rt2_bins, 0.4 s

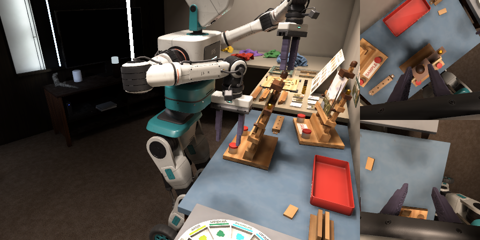R 341 -336 207, 0 0 -100, -100 1 0, 61. L 466 -4 403, 2 -15 -99, -49 -86 12, 40. Base. Camera 557 -1128 669, -41 80 -43, 89 45 -1

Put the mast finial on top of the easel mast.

0 128 128 128 128 128 128 134 129 127 127 142 152 125 175 128 128 128
